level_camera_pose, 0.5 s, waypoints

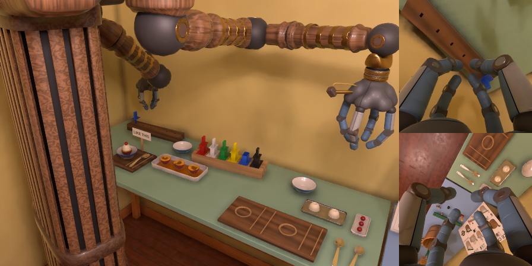R 469 427 858, 0 100 0, 72 0 70, 55, tips 0 -37 179, 27 0 179, 0 37 179, -27 0 179. L -290 705 1837, 1 100 1, -46 1 -89, 30, tips 0 24 179, 20 0 179, 1 -25 179, -20 0 179. Base. Camera 898, 0 43 90, 100 -1 0
R617607465500600500572500570055t500500500i500500500m500500500r500500500 L427676709501600501454501411030t500500500i500500500m500500500r500500500 B500500500

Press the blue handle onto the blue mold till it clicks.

Ri499500500 L402686731500600500452500412030r500499500
